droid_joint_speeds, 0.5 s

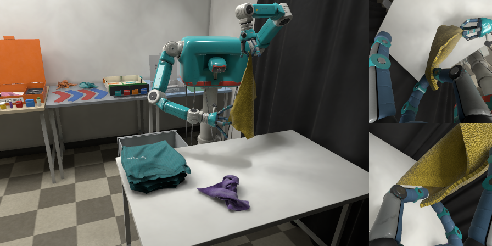R joints 17 23 -45 90 121 -22 -4, 432 11 1042, 38 92 -5, 92 -39 0, 10, tips 0 -13 120, 93 0 110, 0 10 118, -93 0 111. L joints 127 37 -91 83 117 -96 170, 442 76 1408, 16 21 -97, 22 -96 -17, 0, tips 0 6 119, 76 0 122, 0 -6 120, -83 0 119. Torso joints 656. Base. Camera 1773 -472 1615, -91 15 -39, 15 99 3

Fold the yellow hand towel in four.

[0.00, 0.00, 0.00, 0.00, 0.00, 0.00, 0.00, 0.91, 0.000, 0.000, 0.002, 0.004, 0.000, -0.003, 0.000, -0.002, 0.002, -0.002, 0.000, -0.002, 0.00, 0.00, 0.00, 0.00, 0.00, 0.00, 0.00, 1.00, 0.000, 0.000, 0.000, 0.000, 0.000, 0.000, 0.000, 0.000, 0.000, 0.000, 0.000, 0.000, 0.000, 0.000, 0.000, 0.000]
